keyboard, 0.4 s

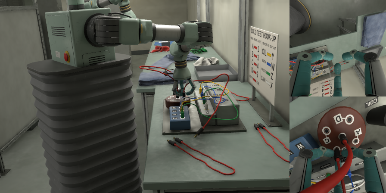R 166 467 1494, 6 100 4, 85 -7 52, 22, tips 0 -19 132, 16 9 133, -17 11 133. L -80 181 1775, 18 97 19, -28 -13 95, 25, tips 0 21 133, 18 -11 133, -18 -10 132. Base. Camera 561, -2 29 96, 100 8 0

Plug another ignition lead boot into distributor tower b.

R> a1 s1 x22 thumb 0 7 0 index -8 -5 0 middle 8 -5 0
